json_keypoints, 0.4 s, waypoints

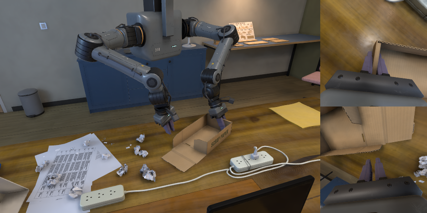R 441 -293 89, -3 30 -95, 10 -95 -30, 14. L 551 -7 28, 47 5 -88, 11 -99 0, 13. Base. Camera 1053 -816 624, -71 54 -45, 63 78 -4
{"right": {"points": [443.9, -328.6, 203.2, 439.1, -276.4, 94.0, 442.4, -308.7, 83.7]}, "left": {"points": [494.4, -13.0, 133.4, 552.5, -23.2, 27.6, 548.9, 9.8, 27.7]}, "base": [0.0, 0.0, 0.000]}

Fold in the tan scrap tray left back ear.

{"right": {"points": [476.6, -325.9, 143.4, 471.0, -272.8, 34.6, 474.6, -305.0, 24.0]}, "left": {"points": [492.5, -12.9, 126.2, 550.4, -16.3, 20.7, 548.3, 3.6, 20.8]}}
